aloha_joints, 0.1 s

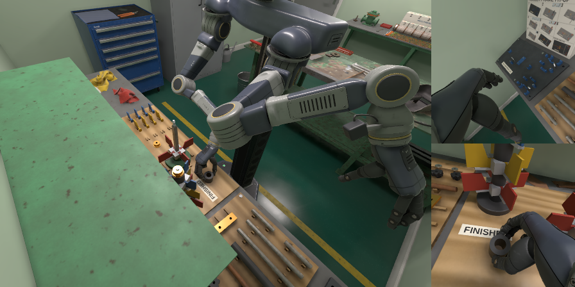R joints -13 36 -92 80 -8 -71 122, 321 199 41, 3 42 -91, 100 -5 0, 34, tips 15 20 124, 24 70 125, 6 69 125, -10 40 65, -21 39 59. L joints 28 86 57 105 -72 -93 -35, 179 620 423, 0 0 -100, 2 -100 0, 96, tips 15 12 123, 21 -106 124, 4 -106 125, -13 -107 122, -28 -104 102. Torso joints 730. Base. Camera 584 617 791, -38 -56 -74, -86 50 7
[0.483, 1.508, 0.997, 1.834, -1.252, -1.626, -0.602, 1.00, 0.015, 0.012, 0.123, 0.021, -0.106, 0.124, 0.004, -0.106, 0.125, -0.013, -0.107, 0.122, -0.028, -0.104, 0.102, -0.224, 0.623, -1.611, 1.389, -0.143, -1.236, 2.124, 0.36, 0.015, 0.020, 0.124, 0.024, 0.070, 0.125, 0.006, 0.069, 0.125, -0.010, 0.040, 0.065, -0.021, 0.039, 0.059, 0.730, 0.000, 0.000, 0.000]

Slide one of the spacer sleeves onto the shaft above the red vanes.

[0.483, 1.508, 0.996, 1.834, -1.252, -1.626, -0.602, 1.00, 0.015, 0.012, 0.123, 0.021, -0.106, 0.124, 0.004, -0.106, 0.125, -0.013, -0.107, 0.122, -0.028, -0.104, 0.102, -0.224, 0.624, -1.608, 1.396, -0.141, -1.243, 2.120, 0.19, 0.016, 0.034, 0.122, 0.023, 0.064, 0.124, 0.006, 0.062, 0.123, -0.010, 0.040, 0.062, -0.021, 0.039, 0.057, 0.730, 0.000, 0.000, 0.000]
